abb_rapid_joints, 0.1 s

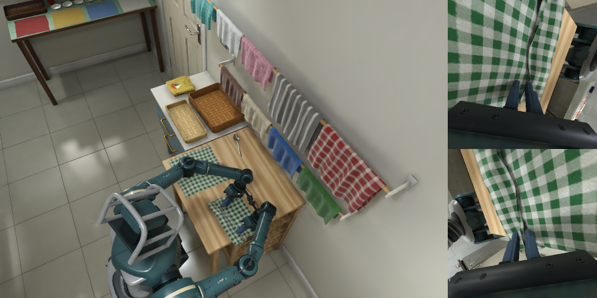R joints 75 2 -82 44 105 -110 -44, 459 -23 22, -63 9 -77, 78 0 -63, 13. L joints 78 20 -88 57 109 -109 -49, 465 139 23, -61 -9 -79, -79 0 61, 14. Torso joints 298. Base. Camera 72 -460 1510, 30 50 -81, 88 -48 3
T_ROB_R: MoveAbsJ [75.3,2.4,-81.9,43.5,105.0,-109.8,-43.5], vmax, fine, tool0;
T_ROB_R: g_MoveTo 13.2;
T_ROB_L: MoveAbsJ [77.9,20.5,-87.9,56.5,109.0,-108.6,-49.2], vmax, fine, tool0;
T_ROB_L: g_MoveTo 13.8;
Set_torso [297.6];
Set_base [0.0,0.0,0.0];

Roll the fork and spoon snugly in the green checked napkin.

T_ROB_R: MoveAbsJ [76.0,0.5,-82.1,39.0,104.2,-110.3,-46.1], vmax, fine, tool0;
T_ROB_R: g_MoveTo 14.1;
T_ROB_L: MoveAbsJ [78.4,18.9,-87.8,53.2,108.6,-109.5,-50.8], vmax, fine, tool0;
Set_base [-0.2,0.0,0.0];
